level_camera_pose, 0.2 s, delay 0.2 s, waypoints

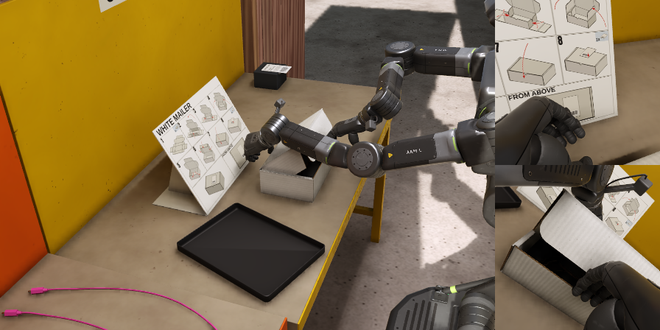R 244 903 1515, -9 100 4, -92 -10 38, 49, tips 15 15 124, 21 79 126, 4 79 125, -13 79 122, -27 81 109. L 9 939 1624, 28 81 51, 92 -8 -38, 25, tips 15 -28 124, 21 -67 126, 4 -67 125, -12 -68 122, -28 -70 109. Base. Camera 1810, -3 52 85, 100 5 0
R561726629491600504408490538049t500500500i500500500m500500500r500500500l500500500 L502735656528581551592492462025t500500500i500500500m500500500r500500500l500500500 B500500500

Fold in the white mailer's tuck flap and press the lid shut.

R553729632474596511411472537050i500501500m500505500r500500501 L503735656529581550592492462032t500508501m500499500l500499500
